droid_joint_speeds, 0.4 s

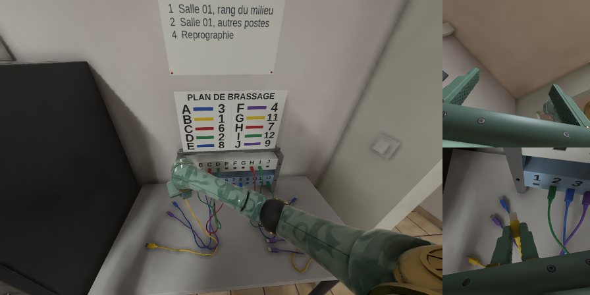R joints 50 11 -49 86 57 -108 79, 575 -74 979, 47 3 -88, 5 -100 -1, 13. L joints -20 14 24 133 -143 -80 -82, 219 349 1301, 0 -14 99, -90 -44 -6, 110. Torso joints 408. Base. Head -25 32. Camera 125 -38 1467, 77 -36 -53, -42 -91 0

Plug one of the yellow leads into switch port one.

[0.11, -0.27, -0.03, -0.94, -0.56, 0.47, 0.41, 1.00, 0.00, 0.00, 0.00, 0.00, 0.00, 0.00, 0.00, 0.00, 0.000, 0.000, 0.000, 0.000, 0.00, 0.00]
